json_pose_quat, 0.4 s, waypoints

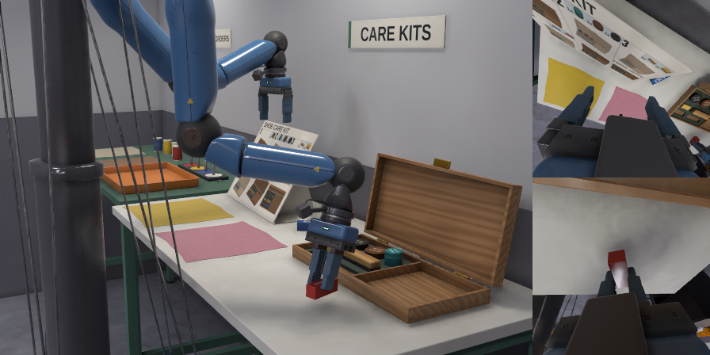R 198 -460 57, -34 -1 -94, 3 -100 0, 25. L 623 137 312, 0 0 -100, 0 -100 0, 94. Base. Camera -696 -1292 525, 65 73 -20, 74 -67 0
{"right": {"position": [0.198, -0.460, 0.057], "rotation": [0.003, 0.985, 0.017, -0.171], "gripper": 0.025}, "left": {"position": [0.623, 0.137, 0.312], "rotation": [0.000, -1.000, 0.000, 0.000], "gripper": 0.094}, "base": [0.000, 0.000, 0.000]}

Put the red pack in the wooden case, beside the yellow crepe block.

{"right": {"position": [0.191, -0.467, 0.076], "rotation": [0.010, 0.983, 0.063, -0.173], "gripper": 0.022}, "left": {"position": [0.623, 0.138, 0.312]}}
